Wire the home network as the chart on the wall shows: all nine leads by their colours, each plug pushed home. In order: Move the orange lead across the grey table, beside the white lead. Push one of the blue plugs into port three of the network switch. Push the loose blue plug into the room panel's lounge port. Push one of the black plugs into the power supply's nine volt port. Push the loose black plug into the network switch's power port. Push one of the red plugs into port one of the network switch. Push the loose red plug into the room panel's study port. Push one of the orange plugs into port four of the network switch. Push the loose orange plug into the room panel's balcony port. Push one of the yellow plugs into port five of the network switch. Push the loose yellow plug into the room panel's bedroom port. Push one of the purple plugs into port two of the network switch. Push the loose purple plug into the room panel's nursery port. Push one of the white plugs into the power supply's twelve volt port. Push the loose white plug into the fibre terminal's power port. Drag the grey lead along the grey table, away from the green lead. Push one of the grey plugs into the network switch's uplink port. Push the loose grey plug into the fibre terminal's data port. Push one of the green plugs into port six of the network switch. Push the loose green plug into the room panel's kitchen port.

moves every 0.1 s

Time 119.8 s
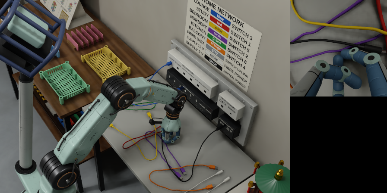C544 R525861545491597478540524588014t500528602i512507645m499500637e473753515

Ri510505503m480512512
Ri513507504m486508508
Rt500500499i516509504
Ri519511505m495503502
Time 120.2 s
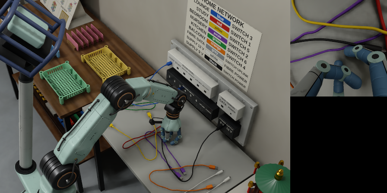C544 R525861545491597478540524588028t500528602i518509646m484509646e473753514

Ri518512505m494504502
Rt500500501i514511505m493505502
R499503500i508509505m493504502
Ri503507504m495503501
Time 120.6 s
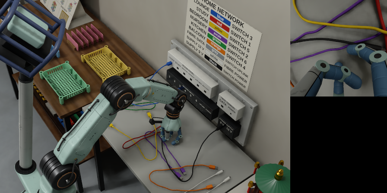C544 R525860544491597478540523588037t500528602i522512647m478512648e473753514

Ri499505504m499501501
Ri495504502m503499499
Ri496498498m506497498
Ri495498496
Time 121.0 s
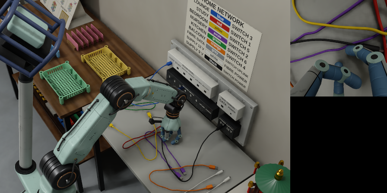C544 R525860545490597479540523588032t500528602i519511647m481511647e473753514

Ri495498495m503498499
Ri496499495
Ri500500499m498500502
Ri503501502m497501503
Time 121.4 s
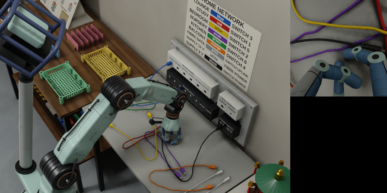C544 R525861545491597478540524588027t500528602i514509642m483510646e473753514

Ri504502504m495502504
Ri503501503m494502504
Rm492503504
Rm491504503
Rm489505502
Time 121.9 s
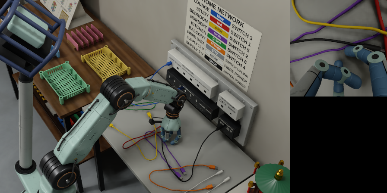C544 R525860545491597478540523588030t500528602i518510646m483510647e473753514

Rm488505501
Rm488506501
hold
R500502500501500500500m495505502
